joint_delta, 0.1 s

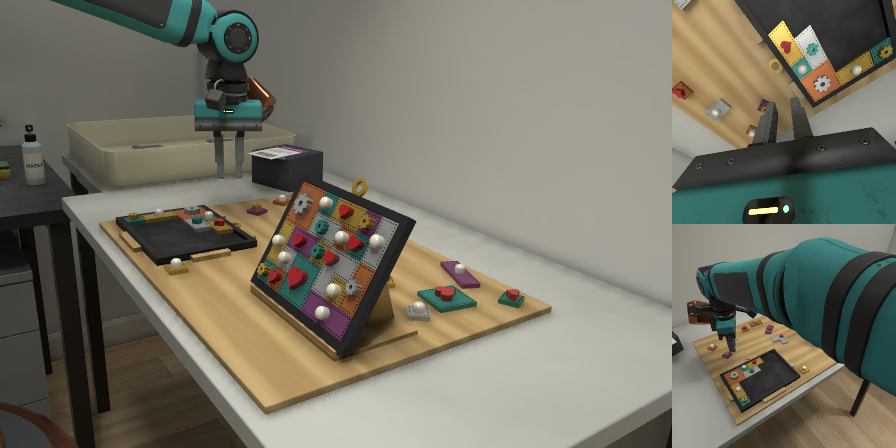R joints 12 -5 114 0 71 -65, 580 -108 99, 0 0 -100, -81 59 0, 20. Camera -31 -959 354, 68 66 -32, 70 -71 3

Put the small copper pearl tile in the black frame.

R486547448505503667500
